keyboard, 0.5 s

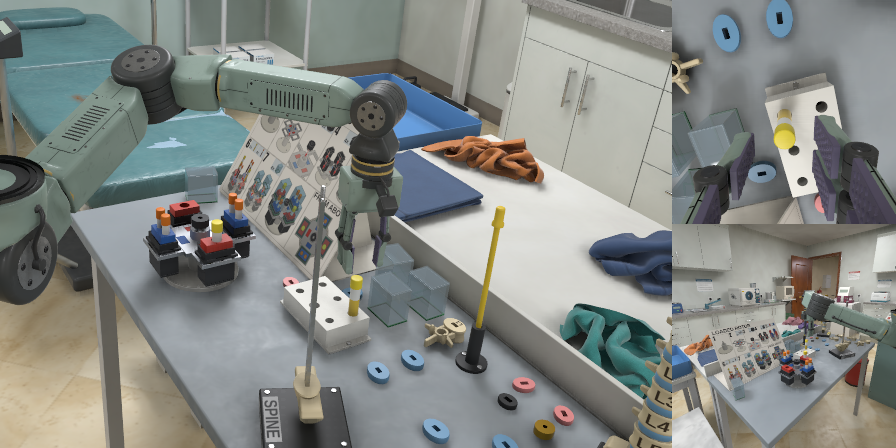R 94 630 1057, 0 100 0, -95 0 -30, 42. Base. Camera 788, 4 48 88, 100 -8 0

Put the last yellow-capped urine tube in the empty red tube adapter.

> a3 f38 w9 x15
